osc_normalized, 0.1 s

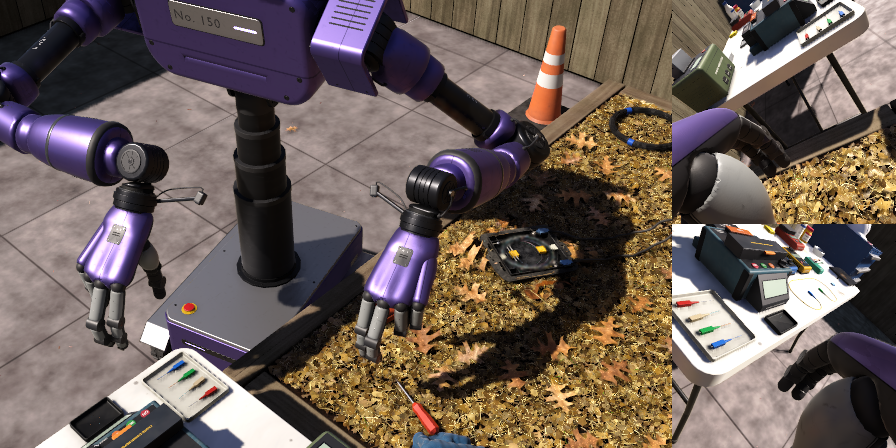R 723 118 766, -1 3 -100, 100 4 -1, 137, tips 26 -1 220, 41 160 219, 11 163 219, -17 70 116, -37 68 104. L 470 604 717, -1 0 -100, -100 1 1, 136, tips 27 1 220, 41 -160 219, 11 -163 219, -17 -70 116, -37 -68 105. Camera 1665 1085 2066, -69 -35 -63, -45 89 0

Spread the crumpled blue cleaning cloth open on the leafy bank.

[-0.061, 0.025, 0.018, 0.015, 0.002, 0.032, -0.50, 0.001, 0.029, 0.002, 0.000, -0.035, -0.002, 0.000, -0.028, 0.000, 0.000, 0.000, 0.000, 0.000, 0.000, 0.000, 0.029, 0.061, 0.003, 0.000, 0.000, 0.000, -0.49, 0.002, -0.032, 0.001, 0.000, 0.035, -0.002, 0.000, 0.028, 0.000, 0.000, 0.000, 0.000, 0.000, 0.000, 0.000]
